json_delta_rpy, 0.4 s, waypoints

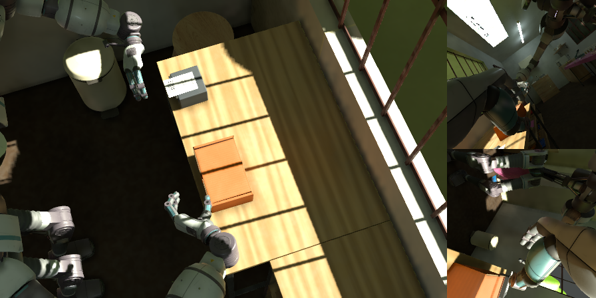R 625 -111 910, 28 86 -43, -95 30 -1, 79, tips 22 9 154, 30 108 155, 6 108 154. L 556 332 905, 1 -73 -68, 5 68 -73, 43, tips 21 -26 153, 30 -89 155, 6 -90 154. Base. Camera 618 -683 2644, 9 38 -92, 96 -29 -3

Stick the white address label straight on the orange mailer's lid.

{"right": {"position": {"x": 51.3, "y": -6.1, "z": -1.9}, "rotation": {"roll": -0.1, "pitch": -0.1, "yaw": -0.2}, "thumb": {"thumb_x": -0.2, "thumb_y": -0.3, "thumb_z": 0.0}, "index": {"index_x": 0.0, "index_y": -0.5, "index_z": 0.0}, "middle": {"middle_x": 0.1, "middle_y": -0.6, "middle_z": 0.1}}, "left": {"position": {"x": 4.9, "y": 9.1, "z": -5.4}, "rotation": {"roll": 11.5, "pitch": -9.7, "yaw": -6.7}, "thumb": {"thumb_x": 0.2, "thumb_y": 0.1, "thumb_z": 0.0}, "index": {"index_x": 0.0, "index_y": -0.1, "index_z": 0.0}, "middle": {"middle_x": 0.0, "middle_y": -0.1, "middle_z": 0.0}}}
